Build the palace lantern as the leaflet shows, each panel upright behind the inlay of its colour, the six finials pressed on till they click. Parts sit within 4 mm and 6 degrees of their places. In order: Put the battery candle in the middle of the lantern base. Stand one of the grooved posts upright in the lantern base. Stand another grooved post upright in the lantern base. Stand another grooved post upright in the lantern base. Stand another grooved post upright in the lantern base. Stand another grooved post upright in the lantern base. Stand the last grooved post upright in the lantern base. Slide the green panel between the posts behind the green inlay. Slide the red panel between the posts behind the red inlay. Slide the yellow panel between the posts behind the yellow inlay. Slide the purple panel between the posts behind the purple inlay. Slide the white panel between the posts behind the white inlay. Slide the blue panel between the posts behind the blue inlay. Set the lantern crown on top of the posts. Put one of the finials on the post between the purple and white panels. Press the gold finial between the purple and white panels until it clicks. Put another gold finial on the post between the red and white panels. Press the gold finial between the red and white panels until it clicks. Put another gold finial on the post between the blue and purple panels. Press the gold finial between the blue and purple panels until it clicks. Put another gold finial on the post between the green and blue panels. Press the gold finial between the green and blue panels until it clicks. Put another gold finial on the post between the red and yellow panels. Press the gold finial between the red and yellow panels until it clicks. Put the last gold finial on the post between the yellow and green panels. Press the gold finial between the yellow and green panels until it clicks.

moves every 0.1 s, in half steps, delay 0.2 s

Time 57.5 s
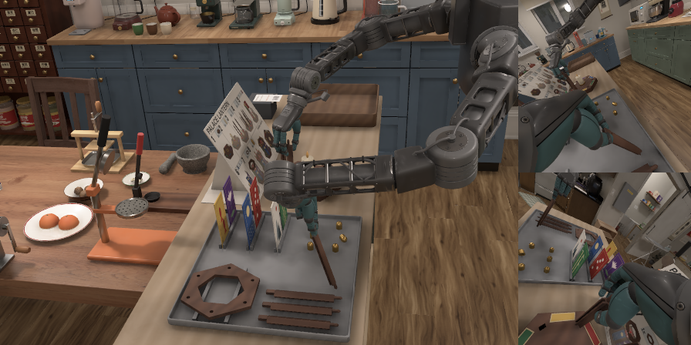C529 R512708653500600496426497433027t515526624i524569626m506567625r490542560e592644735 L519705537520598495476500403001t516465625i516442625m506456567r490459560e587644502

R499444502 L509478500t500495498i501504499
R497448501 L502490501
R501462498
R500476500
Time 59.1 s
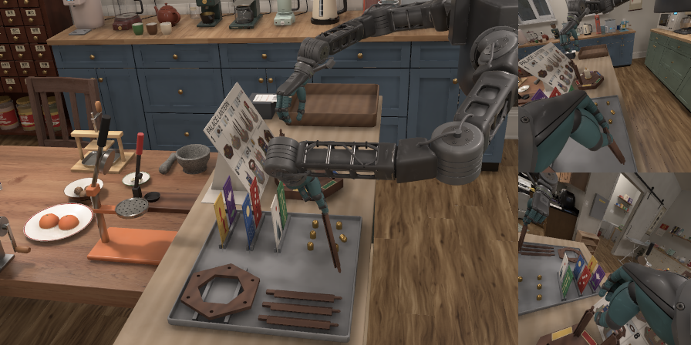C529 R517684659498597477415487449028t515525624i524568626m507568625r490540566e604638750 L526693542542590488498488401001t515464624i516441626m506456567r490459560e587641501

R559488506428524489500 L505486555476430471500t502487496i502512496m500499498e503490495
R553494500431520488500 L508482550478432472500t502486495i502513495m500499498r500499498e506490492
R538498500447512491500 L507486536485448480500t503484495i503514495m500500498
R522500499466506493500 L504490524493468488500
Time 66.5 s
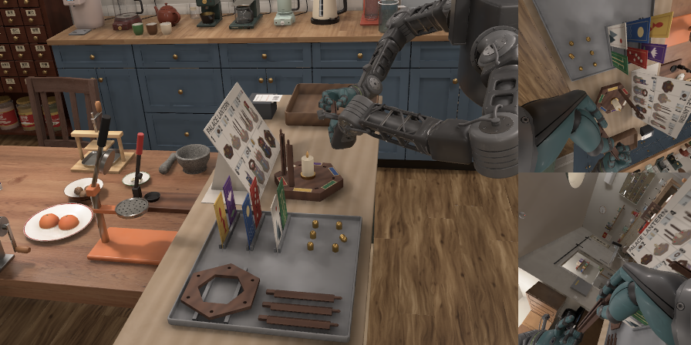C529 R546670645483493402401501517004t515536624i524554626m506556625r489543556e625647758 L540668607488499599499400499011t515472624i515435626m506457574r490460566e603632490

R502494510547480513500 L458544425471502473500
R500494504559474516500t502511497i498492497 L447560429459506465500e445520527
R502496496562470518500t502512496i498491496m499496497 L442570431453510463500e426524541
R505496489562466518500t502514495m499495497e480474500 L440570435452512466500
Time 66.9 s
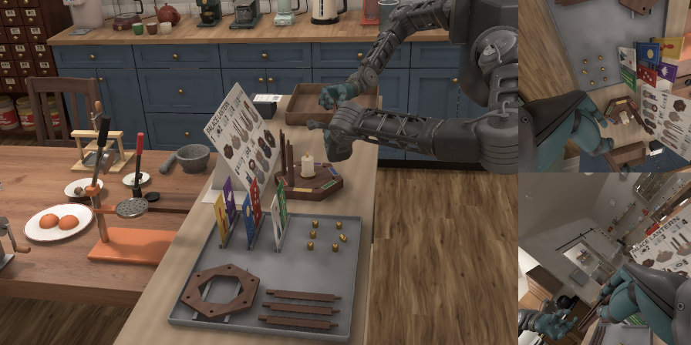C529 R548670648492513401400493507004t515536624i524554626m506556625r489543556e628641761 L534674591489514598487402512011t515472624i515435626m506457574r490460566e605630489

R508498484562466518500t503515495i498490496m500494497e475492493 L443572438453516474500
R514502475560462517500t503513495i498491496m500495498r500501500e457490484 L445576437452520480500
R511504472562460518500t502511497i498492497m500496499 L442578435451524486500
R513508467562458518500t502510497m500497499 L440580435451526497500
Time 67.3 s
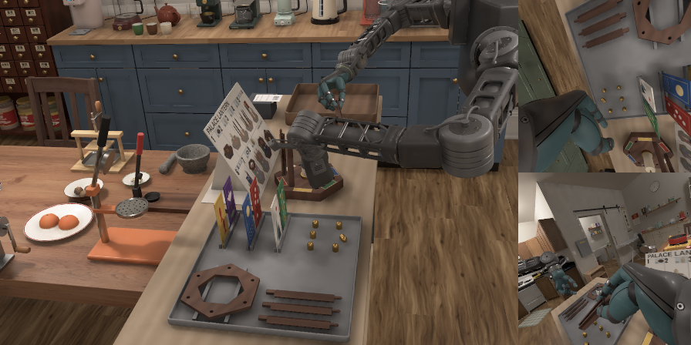C529 R549671648508551415403483481004t514536624i524554626m506556624r489543556e624635761 L523688578503543590469415542011t515472624i515435626m506457574r490460566e589636499

R518512462560458517500 L445582434451528506500
R520516456557454515500 L447580433452530517500
R519518454555452515500e407466435 L447580433452530526500
R524524449554450516500 L450578432452528537500e492506512
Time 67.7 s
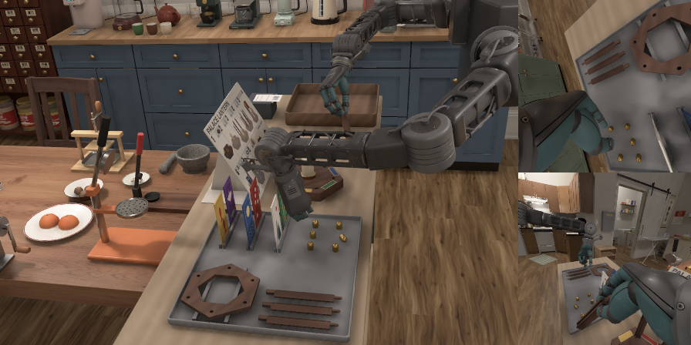C529 R552674642519585451417488446004t515536624i524554626m506556625r489544556e609631755 L512706563521570568474437573011t515472624i515435626m506457574r490460566e575639512

R524530447551446517500 L454578432452526546500
R526536444548442516500 L457576431454522556500
R526542444545440517500 L460574435457518559500
R525550450537438520500 L469558453467514551500
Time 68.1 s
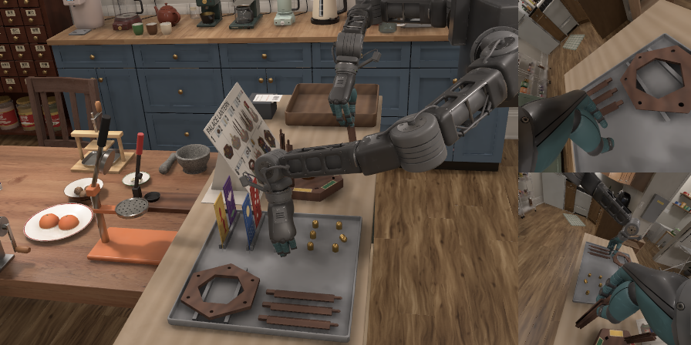C529 R557680634517599497443507418004t515536624i524554626m507556625r489544556e590624739 L501724547515592536503464593011t515472624i515435626m506457574r490460566e573641516

R519556460528436520500t502511496m499496498 L480538471479510536500
R507560481518438522500t502513496i497491497m499495498e479504450 L489520486488504521500
R496560498507442523500t502514495i497490496m500495497e495508487 L495508496496502509500
R490548511500454518500t503515495m500494497
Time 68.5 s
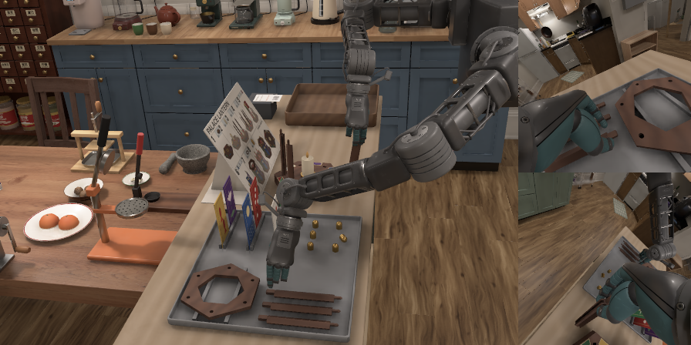C529 R562691623492594533487532406004t515536624i524554626m506556625r489544556e577623718 L492738533480598508523496597011t515472624i515435626m506457574r490460566e576646514

R491534515499470513500 L499500502499500502500
R492518512497484507500t502511497i498492497m500497499
Rt502510497
hold
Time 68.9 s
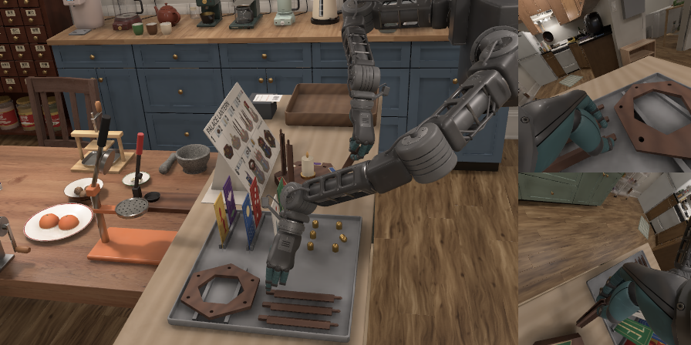C529 R560701624470591530514535407004t515536624i524554626m506555624r489544556e577625718 L491739532476597507524499597011t515472624i515435626m506457574r490460566e577647514

R500500500500500500500
R500500500
hold
hold
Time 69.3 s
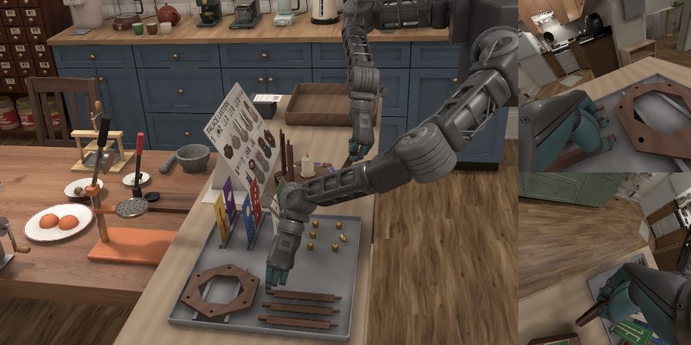C529 R559702625467590527517534408004t515536624i524554626m507556625r489544556e578625719 L491739532475597506524500597011t515472624i515435626m506457574r490460566e577647514

R464502525502504501500 L500514500
R432506550504508500500 L502526501
R443510546 L501530503
R474516523 L500528500
R493518506 L502520496
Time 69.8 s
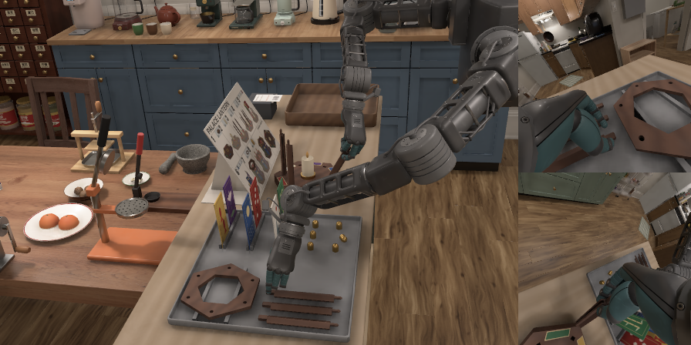C529 R552703630467590530514536408004t515536624i524554626m507556625r489544556e579625722 L491742532476597506524500597011t515472624i515435626m506457574r490460566e576648515

R497514501 L500512500t500495500i500506500
R497510501
R497508501 Li501506500
R499508502 Lt500496500i501506500
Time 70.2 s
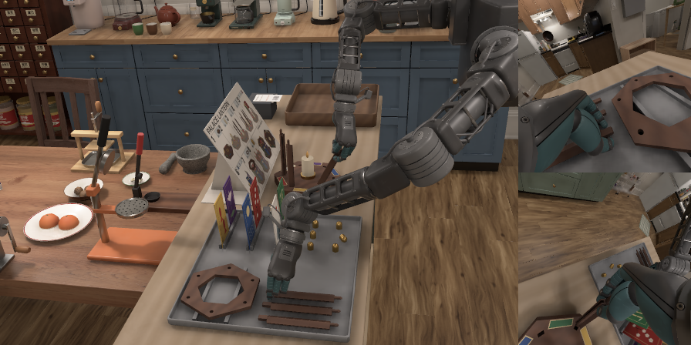C529 R548706633468590530514536408004t515536624i524554626m507556625r489544556e580627723 L491747532475597506524500597010t515471624i515436626m506457574r490460566e576651517

R496506505498500499500 Lt500496500i501506500
R485496513491500491500 Lt500496500
R476488524484500482500t502511496 Lt500496499i500505498m500500499r500500499
R463484538477500474500t503513496m499496498 Lt500495498i501506497m501500497r500500497
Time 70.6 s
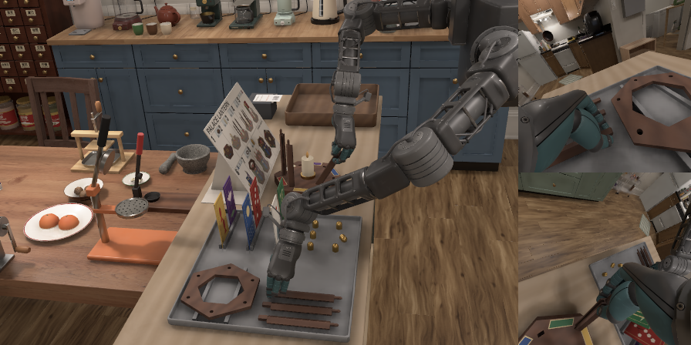C529 R548708633468590530514536408004t515536624i524554626m507556625r489544556e580628723 L491747532475597506524500597002t515467625i516442626m506457574r490460566e576651517

R453484544473500468500t503514495i498490496m499495497
R447488548471502467500t503515495 Lt500496499i501504499m500500497r500500497
R448496546472502469500m500495498 L500502500t500496499m500500497r500500497
R461502537480500477500 Lm500500497r500499498
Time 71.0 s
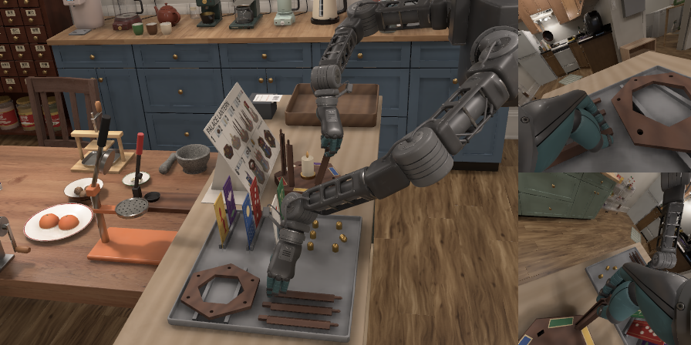C529 R542705638481597518518521404004t515536624i524554626m506556625r489544556e584631730 L491747532475597506524500597002t515467625i516444625m506456573r490460564e576651517

R476506524488498488500e502514496
R489504510494500495500t502512496i498491496m500496498
Rt502510497i498493497m500497499
hold
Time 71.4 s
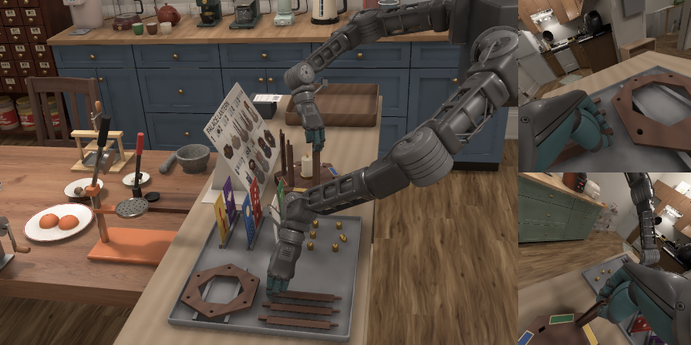C529 R533704646501600500520500402004t515536624i524554626m506556625r489544556e586637731 L491747532475597506524500597002t515467624i516443626m506456569r490459561e576651518

Li500505498r500500499
Lt501495499m500500499
hold
hold
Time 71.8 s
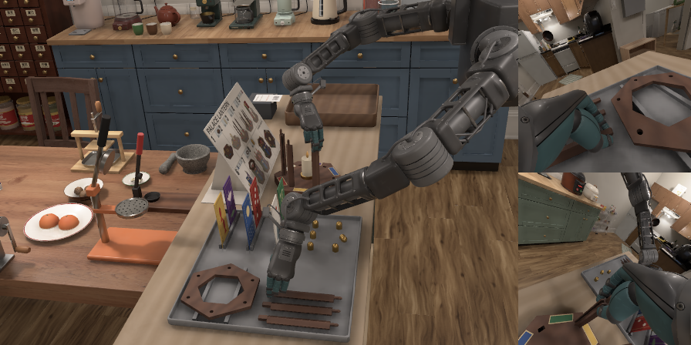C529 R532705647502600499520499402004t515536624i524554626m506556625r489544556e586637730 L491747532475597506524500597002t515467624i516443626m507456569r490459561e576651518

R500510500 L505462498499500488500e497476488
R500518500 L512422497495500478500e495454478
R499518497 L516404494494500475500e499450473
R500510500t502508498i498494498m500497499 L527408495495500473500e503454475
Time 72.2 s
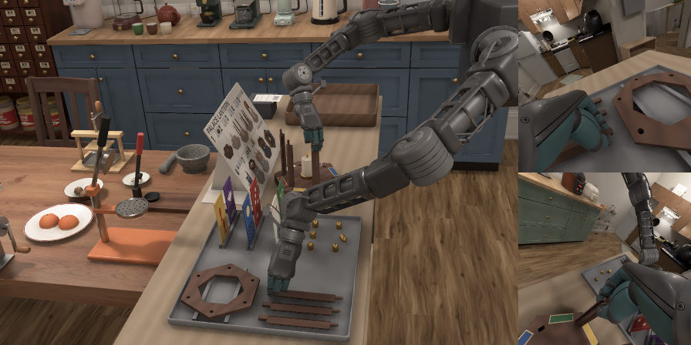C529 R532705647502600499520499402004t515536624i524554626m506556625r489544556e586637730 L492744532479598506524499597002t515467624i516443626m507456568r490459560e576649516

Rt501503499i499498499m500499499 L537412491493500472500
Rt500499500i500501500m500501500 L545414488493500472500
R500504500t500497500i500503500m500504500 L555424486493500472500
Rt500495500i500505500m500506500 L562430485493500472500
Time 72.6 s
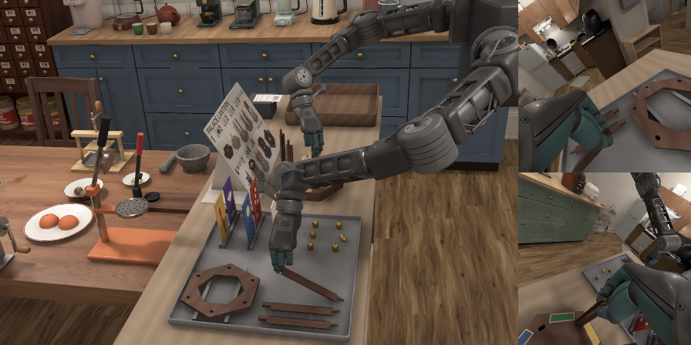C529 R532707647502600499520499402005t515535624i524554626m506556625r489544556e586638730 L498724531497600501524499597002t515467625i516444625m507456568r490459560e577639511

Rt500490499i500512499m500511500r500498504 L567436485495500473500
Rt500493500i500511500m500508501r501497506 L569438484496500476500
Rt501496500i500507500r501497507 L560434486496500480500
R500496500i500503500m500502500r500499505 L547432489497500488500e525468474
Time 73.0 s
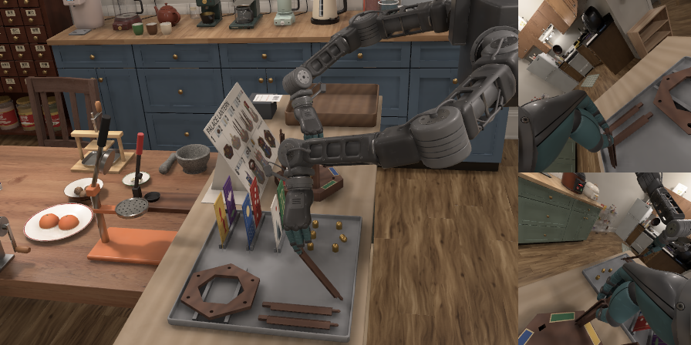C529 R532708647502600499520499402017t514530624i524560625m506563625r489543557e586639730 L512709527516599496524500597002t515467625i516444625m507456568r490459560e581632504

R500474500r500500504 L528442493
R500450500 L516462494
R499444502 L507480499499500497500t500495498i501503499
R500452500e497472505
